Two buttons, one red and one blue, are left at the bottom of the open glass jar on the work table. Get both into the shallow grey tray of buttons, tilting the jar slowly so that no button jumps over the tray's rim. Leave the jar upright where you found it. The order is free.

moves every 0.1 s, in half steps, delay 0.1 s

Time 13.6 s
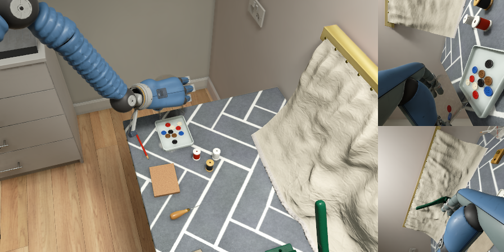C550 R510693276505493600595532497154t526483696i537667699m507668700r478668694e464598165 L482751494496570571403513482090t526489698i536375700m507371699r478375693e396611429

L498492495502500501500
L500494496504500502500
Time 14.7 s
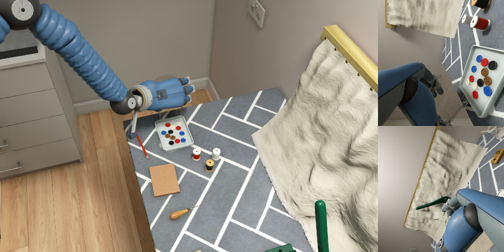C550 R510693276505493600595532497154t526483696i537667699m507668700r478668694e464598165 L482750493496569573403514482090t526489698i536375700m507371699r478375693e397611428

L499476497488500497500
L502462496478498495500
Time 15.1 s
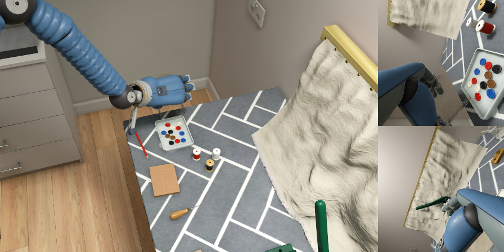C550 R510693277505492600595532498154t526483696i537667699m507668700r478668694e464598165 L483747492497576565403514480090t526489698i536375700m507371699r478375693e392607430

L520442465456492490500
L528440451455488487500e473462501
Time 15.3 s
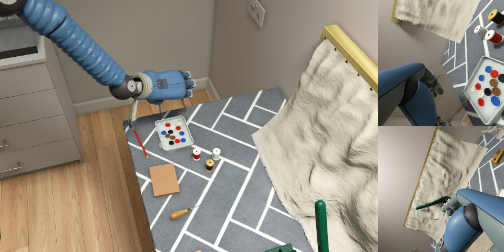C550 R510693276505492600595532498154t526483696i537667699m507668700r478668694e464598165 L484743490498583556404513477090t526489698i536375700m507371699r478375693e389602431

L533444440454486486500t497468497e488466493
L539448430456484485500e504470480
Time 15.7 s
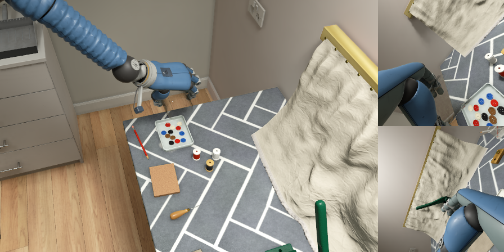C550 R510693277505493600595532498154t526483696i537667699m507668700r478668694e464598165 L491736478501595532407513465090t525489698i536375700m507371699r478375693e385595430

L551460409460480482500e530482465
L551462402460478481500e527490473
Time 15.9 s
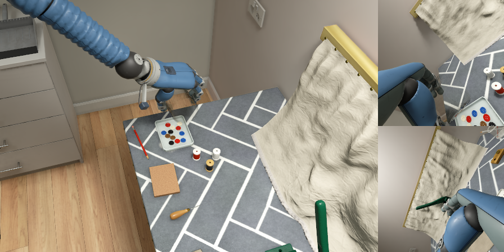C550 R510693277505493600595532497154t526483696i537667699m507668700r478668694e464598165 L495734470504598520410512458090t525489698i536375700m507371699r478375693e386593428

L553468399462478481500t500468498r501505500e524498480
L554474392462478481500e518510493
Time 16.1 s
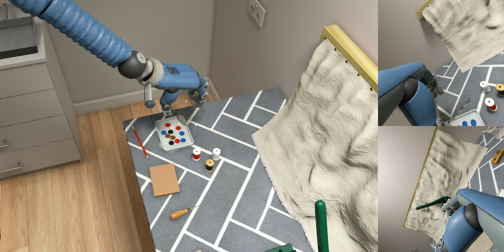C550 R510693276505493600595532498154t526483696i537667699m507668700r478668694e464598165 L500731461509599509414512451090t525489698i536375700m507371699r478375694e387592427

L554480392463478479500e513522506
L553486390462478477500e506538520
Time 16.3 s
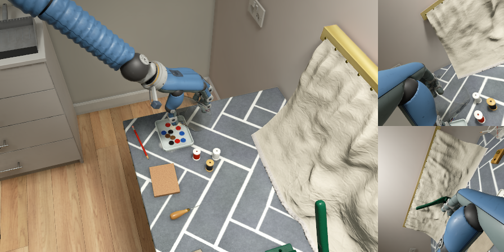C550 R510693276505493600595532497154t526483696i537667699m507668700r478668694e464598165 L505730452514599500418511444090t525489698i536375700m507371699r478375694e387592427

L553490388463478475500e502554531
L555492389463476475500e500572539
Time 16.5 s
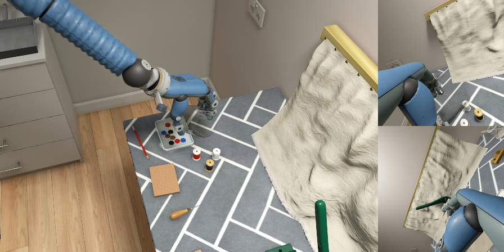C550 R511693276505493600595532497154t526483696i537667699m507668700r478668694e464598165 L510729442521597491423510438090t525489698i536375700m507371699r478375694e386595430

L554496386464478473500e502584540
L554500386464478473500e507596538
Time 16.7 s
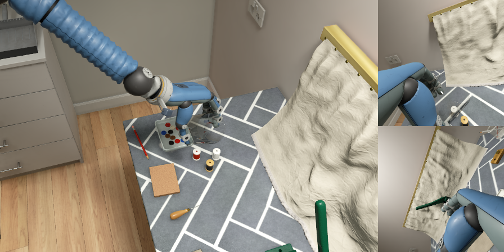C550 R510693276505493600595532497154t526483696i537667699m507668700r478668694e464598165 L516729432528594483428509431090t525489698i536375700m507371699r478375694e385601433

L554504386465478470500
L554510386465480470500t501468498
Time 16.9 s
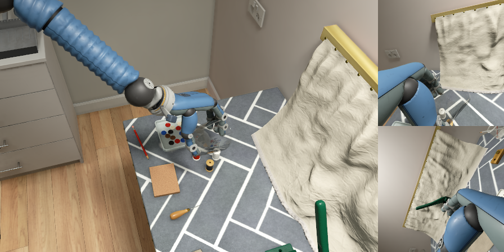C550 R510693276505493600595532497154t526483696i537667699m507668700r478668694e464598165 L521729423537590476433508426090t524489698i536375700m507371699r478375694e385609436

L553516388464480467500
L552524387465482465500
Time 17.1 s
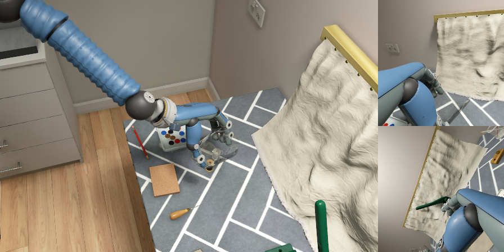C550 R510693276505493600595532497154t526483696i537667699m507668700r478668694e464598165 L526730413546584471439506421090t525489698i536375700m507371699r478375694e387617438

L550532391466484463500
L548540395467488461500
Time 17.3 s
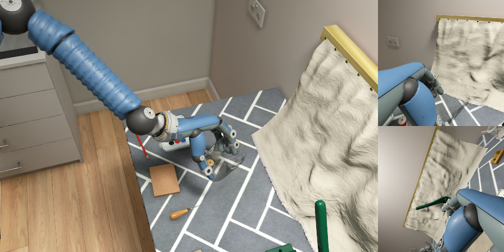C550 R511693276505493600595532497154t526483696i537667699m507668700r478668694e464598165 L531733404555576467444505417090t525489698i536375700m507371699r478375694e389628439

Re506504507 L546548400467492461500t502468498e529662489
L539558410472496468500e532654477
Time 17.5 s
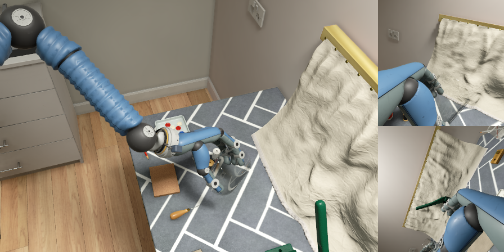C550 R511693276505493600595532497154t526483696i537667699m507668700r478668694e464598165 L537737393566564461447502415090t525489698i536375700m507371699r478375694e392639438

L533562425478498475500
L525560443
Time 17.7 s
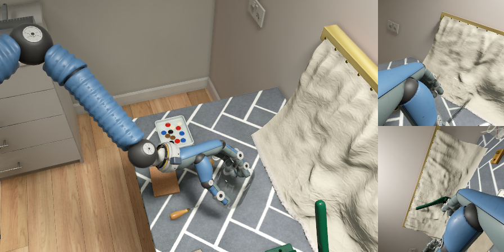C550 R511693276505493600595532497154t526483696i537667699m507668700r478668694e464598165 L540741388569559459448501415090t525489698i536375700m507371699r478375694e394651437

L516556459
L509544475
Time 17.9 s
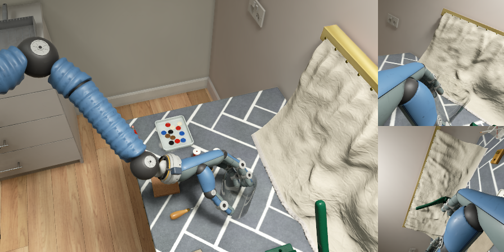C550 R511693276505493600595532497154t526483696i537667699m507668700r478668694e464598165 L542745384571556457448501415090t525489698i536375700m507371699r478375694e396657434

L502534486
L500522496
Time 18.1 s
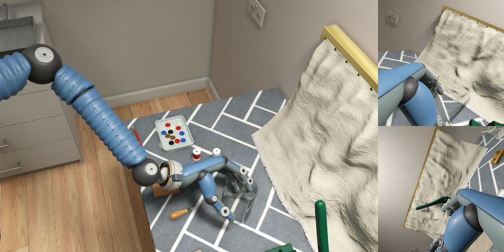C550 R511693276505493600595532497154t526483696i537667699m507668700r478668694e464598165 L543749382571555457448501415090t525489698i536375700m507371699r478375694e397660433

L496518498
hold
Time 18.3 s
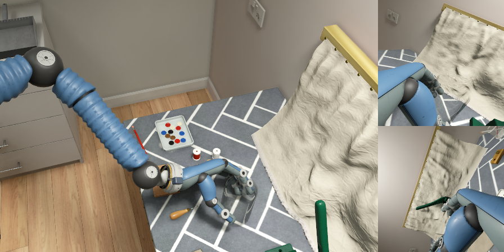C550 R511693276505492600595532497154t526483696i537667699m507668700r478668694e464598165 L543751382571555457448501415090t525489698i536375700m507371699r478375694e398661432

Lt503468498
hold
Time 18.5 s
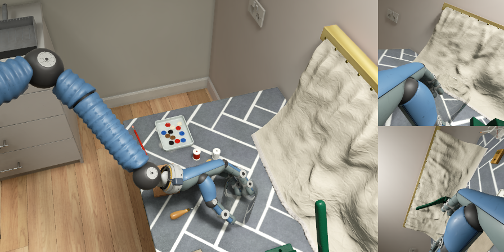C550 R511693276505492600595532497154t526483696i537667699m507668700r478668694e464598165 L543751382571555457448501415090t526489698i536375700m507371699r478375694e398661432

hold
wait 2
L497500501498500499500t500484500i500509499m500505500r500503499
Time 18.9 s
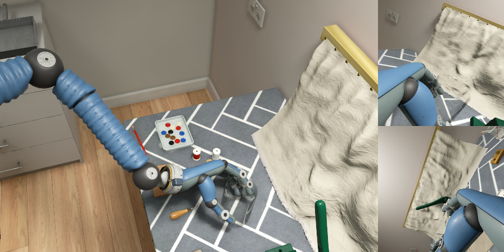C550 R511693276505492600595532497154t526483696i537667699m507668700r478668694e464598165 L543751382571556457448501415090t527489698i537375700m507371699r478376694e398661432

Lt499500500i500500501m500500501r500499500
Lt500501500i500498500m500498500r500498500
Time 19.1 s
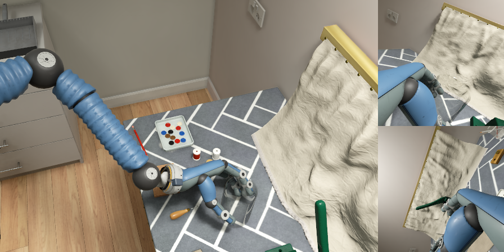C550 R511693276505492600595532498154t526483696i537667699m507668700r478668694e464598165 L543751382571555457448501415091t527490698i537375700m507371700r478376694e398662432

Lt500502500i500497500m500497500r500497500
Lt500502500i500496499m500496499r500496500
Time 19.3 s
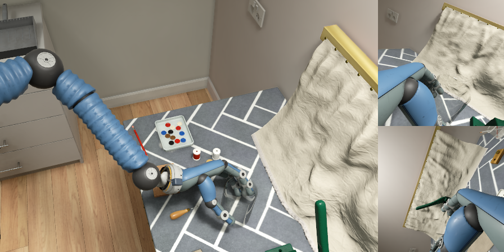C550 R511693276505492600595532498154t526483696i537667699m507668700r478668694e464598165 L543752382571555457448501415095t527492698i537373700m507369700r478374694e398662432

Lt500506500i500488500m500490500r500488500
Lt500514500i500479500m500483500r500478500
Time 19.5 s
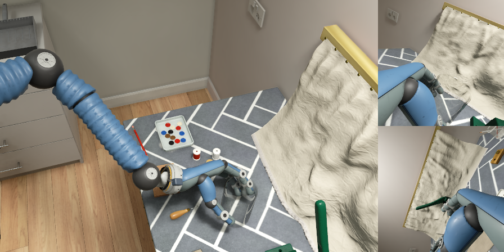C550 R511693276505492600595532498154t526483696i537667699m507668700r478668694e464598165 L543752382571555457448500415100t527494698i537369700m507366699r478370694e398662432

L497494501t500519500i500476500m500477500r500476500
L489490504t500516500i500480501m500477500r500475500
